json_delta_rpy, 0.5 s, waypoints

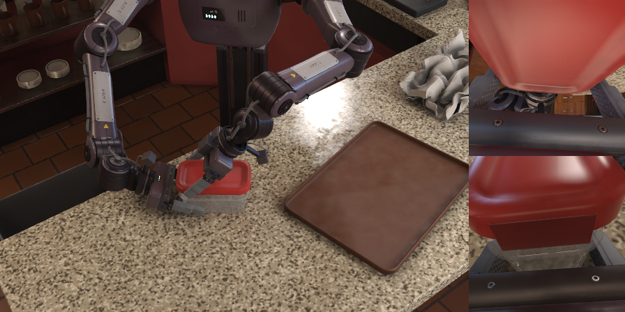R 634 30 22, -11 93 -34, 99 12 0, 78. L 637 16 94, 10 -66 -75, 99 16 0, 97. Camera 1507 298 1023, -71 -15 -69, -18 98 -2

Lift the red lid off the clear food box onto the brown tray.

{"right": {"position": {"x": 0.1, "y": -0.4, "z": -0.4}, "rotation": {"roll": -0.1, "pitch": 0.3, "yaw": -0.1}, "grip": 0.62}, "left": {"position": {"x": 0.1, "y": -0.2, "z": 18.3}, "rotation": {"roll": 0.1, "pitch": 0.0, "yaw": -0.1}, "grip": 0.79}}
